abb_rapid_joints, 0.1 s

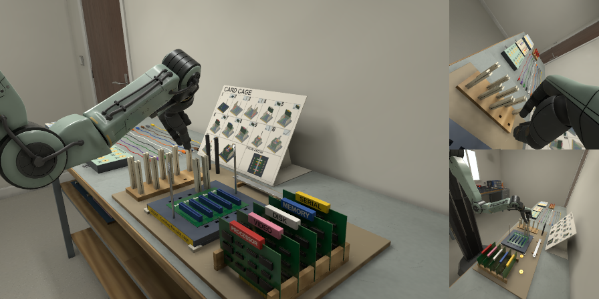R joints -13 15 99 38 -87 -80, 589 255 174, 34 11 -93, -8 99 9, 9, tips 19 35 149, 21 75 150, 9 53 80, -13 50 73. Torso joints 785. Base. Camera 236 -585 447, 48 82 -32, 86 -51 -4
MoveAbsJ [-13.3,15.2,99.3,38.1,-86.7,-79.8], vmax, fine, tool0;
g_MoveTo 9.1;
Set_thumb [18.8,35.3,148.9];
Set_index [21.1,74.6,150.4];
Set_middle [8.6,52.5,79.6];
Set_ring [-13.4,49.6,73.5];
Set_torso [784.9];
Set_base [0.0,0.0,0.0];

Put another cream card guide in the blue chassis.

MoveAbsJ [-18.0,14.9,97.6,37.4,-82.7,-78.1], vmax, fine, tool0;
g_MoveTo 10.8;
Set_thumb [19.0,34.9,148.8];
Set_index [20.7,76.6,150.3];
Set_middle [7.6,52.8,86.4];
Set_ring [-13.4,48.6,78.4];
Set_base [-0.1,0.0,0.0];
